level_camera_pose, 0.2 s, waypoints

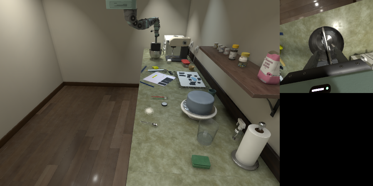R 257 560 2566, 0 100 -6, 6 6 100, 56. Base. Camera 1727, 0 50 87, 100 0 0
R564640892500600494506506600056 B500500500

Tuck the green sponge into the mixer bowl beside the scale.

R564631892499600494506506600056
